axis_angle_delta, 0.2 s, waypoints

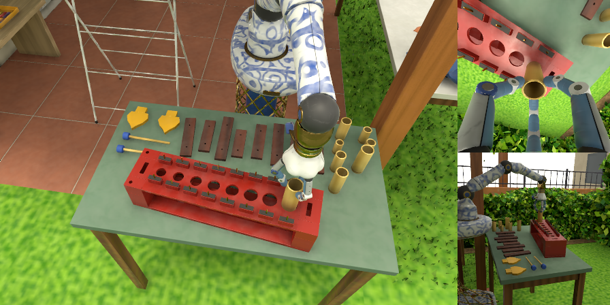R 647 117 218, -1 -1 -100, 13 99 -1, 36, tips 0 -25 146, 23 14 146, -23 14 146. Base. Camera 1091 16 901, -60 -9 -79, -15 99 0

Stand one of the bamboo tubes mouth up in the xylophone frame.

position: 0.0 0.0 -2.5; gripper: 2.2; thumb: 0.0 0.9 -0.3; index: -1.1 -0.6 -0.4; middle: 1.2 -0.7 -0.5
